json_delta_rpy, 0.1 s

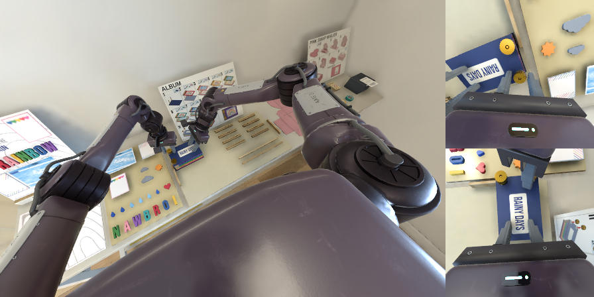R 540 -112 70, 0 50 -86, 100 0 0, 34. L 573 -3 73, 0 0 -100, 42 91 0, 34. Base. Head -31 58. Camera 116 -37 700, 45 -27 -85, -51 -86 0

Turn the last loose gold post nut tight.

{"left": {"position": {"x": 0.3, "y": 0.5, "z": -0.3}, "rotation": {"roll": 0.0, "pitch": 0.0, "yaw": 0.3}, "grip": 0.00}}
